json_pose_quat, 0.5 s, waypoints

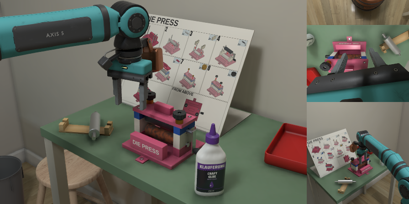R 538 -308 161, 0 0 -100, 4 100 0, 66. Camera -274 -767 578, 82 40 -41, 43 -90 -1
{"arm": {"position": [0.538, -0.308, 0.161], "rotation": [0.001, -0.018, -1.000, -0.001], "gripper": 0.066}}

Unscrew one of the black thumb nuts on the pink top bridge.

{"arm": {"position": [0.544, -0.341, 0.167], "rotation": [-0.001, -0.456, -0.890, 0.001], "gripper": 0.047}}
